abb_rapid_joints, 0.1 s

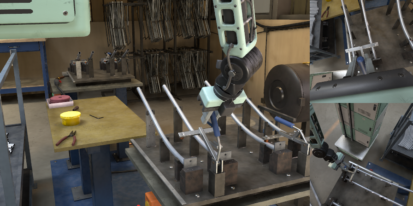R joints -33 76 1 83 90 33 35, 657 318 877, -5 64 -77, 100 8 0, 20. Torso joints 873. Camera 292 -483 1158, 24 94 -26, 97 -26 -2
MoveAbsJ [-33.1,75.6,0.7,83.2,90.4,33.3,34.5], vmax, fine, tool0;
g_MoveTo 20.4;
Set_torso [873.5];

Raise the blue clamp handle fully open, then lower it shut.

MoveAbsJ [-33.2,75.5,0.7,83.4,90.5,33.1,34.5], vmax, fine, tool0;
g_MoveTo 0.4;
